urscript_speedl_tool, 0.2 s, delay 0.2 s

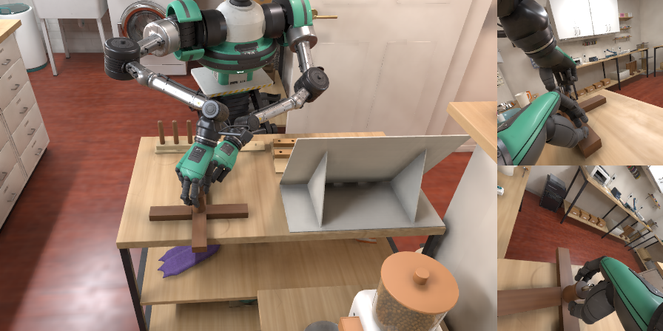R -107 689 772, -1 100 1, -48 1 -88, 38, tips 15 21 124, 24 74 126, 6 74 125, -10 42 58, -22 41 52. L -119 720 870, -54 78 -30, 12 43 89, 4, tips 16 -38 124, 24 -57 125, 6 -57 125, -10 -40 66, -22 -39 59. Base. Camera 757, 2 61 80, 100 -3 0

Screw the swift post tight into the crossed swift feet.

speedl(in_tool([-0.003, 0.000, 0.005, -0.01, -0.01, -1.84]), a=5) # right
rq_move(151) # right
set_thumb([0.000, 0.000, 0.000]) # right
set_index([0.000, 0.000, 0.000]) # right
set_middle([0.000, 0.000, 0.000]) # right
set_ring([0.000, 0.000, 0.000]) # right
set_little([-0.002, 0.004, 0.005]) # right
speedl(in_tool([0.000, 0.000, 0.000, 0.00, 0.00, 0.00]), a=5) # left
rq_move(207) # left
set_thumb([0.000, 0.000, 0.000]) # left
set_index([0.000, 0.000, 0.000]) # left
set_middle([0.000, 0.000, 0.000]) # left
set_ring([0.000, 0.000, 0.000]) # left
set_little([0.000, 0.000, 0.000]) # left
set_base([0.000, 0.000, 0.00])
